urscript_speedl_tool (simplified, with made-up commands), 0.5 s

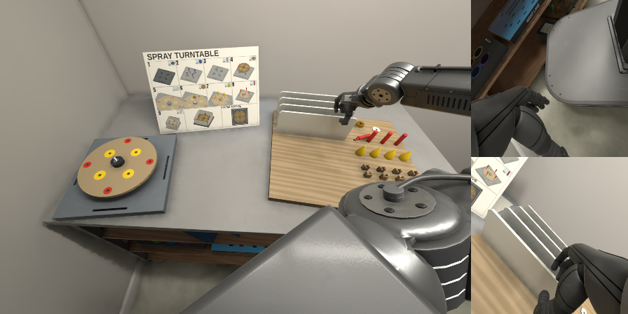R 336 401 480, -1 100 0, 3 0 100, 22, tips 13 15 90, 14 64 91, 5 37 62, -8 34 55, -18 33 50. L -250 944 -163, -14 89 -44, -27 -46 -84, 81, tips 13 10 103, 18 -89 104, 3 -90 105, -11 -90 102, -24 -88 86. Base. Head -32 52. Camera 1376, 0 79 62, 100 0 0

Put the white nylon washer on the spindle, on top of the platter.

right: speedl(in_tool([-0.216, 0.086, 0.030, 0.01, -0.01, 0.56]), a=5)
right: rq_move(184)
right: set_thumb([0.000, 0.000, 0.000])
right: set_index([0.000, 0.000, 0.000])
right: set_middle([0.000, 0.000, 0.000])
right: set_ring([0.000, 0.000, 0.000])
right: set_little([0.000, 0.000, 0.000])
left: speedl(in_tool([0.000, 0.000, 0.000, 0.00, 0.00, 0.00]), a=5)
left: rq_move(0)
left: set_thumb([0.000, 0.000, 0.000])
left: set_index([0.000, 0.000, 0.000])
left: set_middle([0.000, 0.000, 0.000])
left: set_ring([0.000, 0.000, 0.000])
left: set_little([0.000, 0.000, 0.000])
set_base([0.000, 0.000, 0.000])
set_head([0.00, 0.00])
